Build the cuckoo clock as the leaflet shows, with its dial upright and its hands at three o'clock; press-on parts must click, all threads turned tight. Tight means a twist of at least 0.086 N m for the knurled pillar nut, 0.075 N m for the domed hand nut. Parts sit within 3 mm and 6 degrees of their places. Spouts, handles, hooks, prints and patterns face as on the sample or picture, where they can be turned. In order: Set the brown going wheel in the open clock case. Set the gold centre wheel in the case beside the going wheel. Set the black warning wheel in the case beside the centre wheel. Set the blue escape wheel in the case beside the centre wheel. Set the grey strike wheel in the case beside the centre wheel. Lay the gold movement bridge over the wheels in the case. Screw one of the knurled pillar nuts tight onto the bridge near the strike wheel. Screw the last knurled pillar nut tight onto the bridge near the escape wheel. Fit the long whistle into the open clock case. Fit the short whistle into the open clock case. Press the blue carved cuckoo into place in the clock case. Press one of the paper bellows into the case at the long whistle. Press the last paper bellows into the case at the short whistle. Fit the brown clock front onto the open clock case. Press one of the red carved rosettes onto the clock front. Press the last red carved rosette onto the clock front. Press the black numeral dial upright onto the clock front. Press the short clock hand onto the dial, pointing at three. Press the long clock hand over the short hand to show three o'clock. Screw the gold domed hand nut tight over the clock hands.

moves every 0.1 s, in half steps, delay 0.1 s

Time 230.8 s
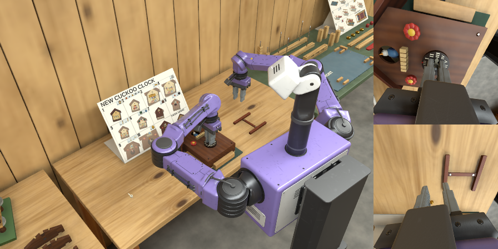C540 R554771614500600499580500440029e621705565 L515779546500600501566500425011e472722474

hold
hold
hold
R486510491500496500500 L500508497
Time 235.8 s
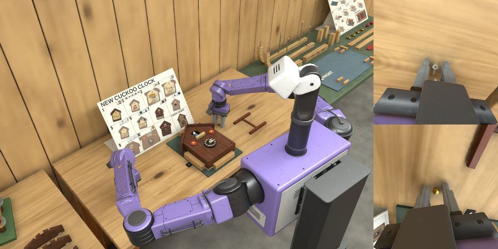C540 R529797596500600500591500458029e602718563 L430797487500600500427500432027e456735407

hold
hold
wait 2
R503482500500498500500 L501478501
R506462500500496500500 L508458506
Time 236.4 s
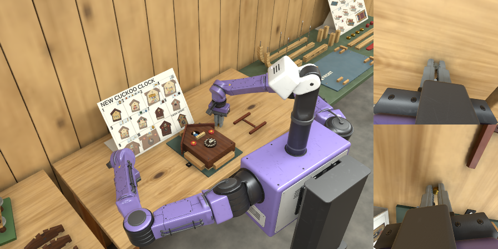C540 R529797596500600500591500458012e602718563 L430797487500600500427500432011e456735407

R524444505500488500500 L528444518
R545434507499478501500 L551442534
R575430513499466501500 L582448555
R594428516497456500500 L602456571
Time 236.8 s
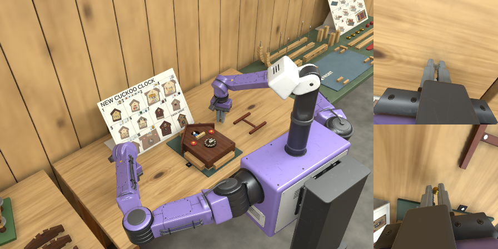C540 R532789597500600501593500464012e605714563 L434790490500600500427500432011e456734408

R608428519499450499500 L617462582497502500500e489510568
R614432520499448499500 L623466588e490512580
R613436518499448499500 L626468588500502500500e493510589
R603442516499452499500 L627470589e497506596
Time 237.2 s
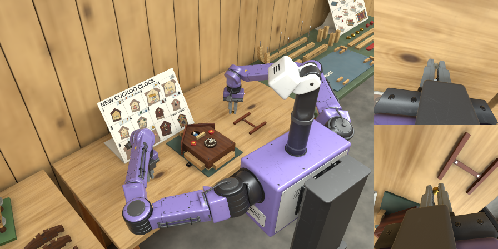C540 R548779600500600500599501488012e620706565 L451784502500600499426499432011e454734417

R584454514499464499500 L627470589
R565464511 L627470589500502500500
R539480507 L626472588
R520488504501496499500 L626472588e519486614
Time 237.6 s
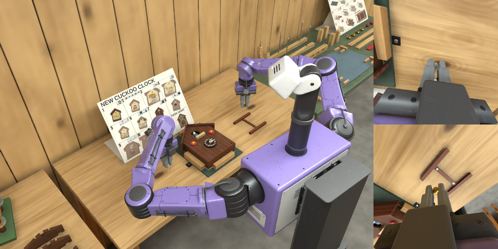C540 R560772602500600500600500506012e633702564 L471780515500600499426499433011e454735431

L626472588501502499500e528488618
L626472588e537488619
L627470589e545482619
L627472586500502500500e554478616
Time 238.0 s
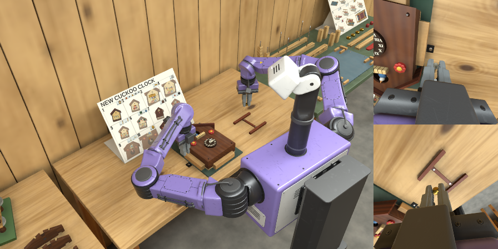C540 R562771602500600500600500507012e635701563 L489775528500600499425500433011e458732449

L623478585e563482614
L615484579
L594494566
L572498551
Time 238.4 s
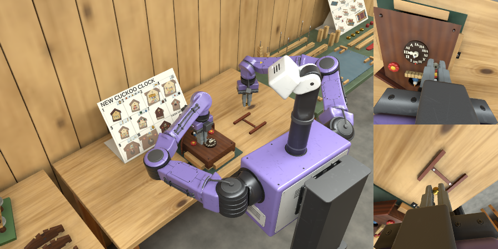C540 R562771602500600500600500507012e635701563 L508772541500600499425499434011e466729467

L544500530
L522502515
L508500506
hold
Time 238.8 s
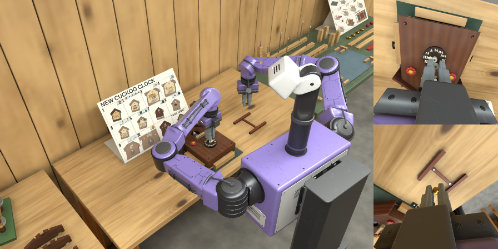C540 R562771602500600500600500507012e635701563 L515772546500600499425499434011e473728475

hold
hold
L500506500
L500514503503500500500
L500520503
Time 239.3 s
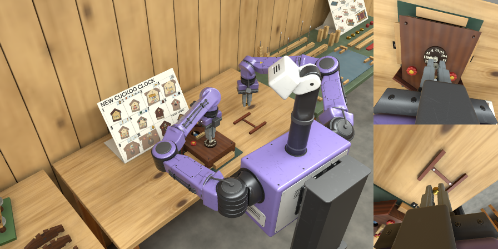C540 R562771602500600500600500507012e635701563 L515772546500600499425499434011e473728475

L500520503
L500516500
hold
hold
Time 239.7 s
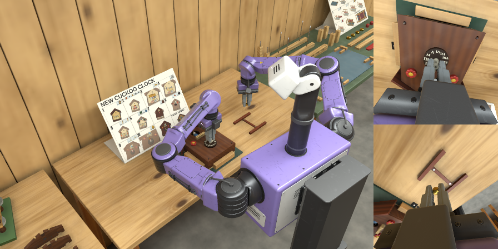C540 R562771602500600500600500507012e635701563 L515775547500600500425500434011e473730475

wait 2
L500508500e503510503
L500516500e501520499
L500524500
L500526500
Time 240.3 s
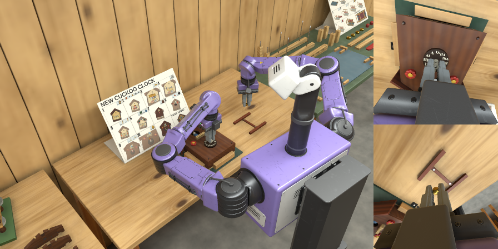C540 R562771602500600500600500507012e635701563 L515776547500600500425500434011e473731475

L500520500
hold
hold
hold
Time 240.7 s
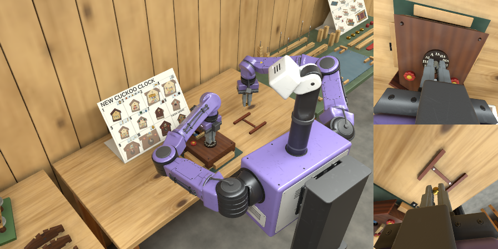C540 R562771602500600501600500507012e635701563 L515778547500600501425500434011e473733475

hold
L500508500
L500500500
hold
L500498500500500500510
L500498500500500500508
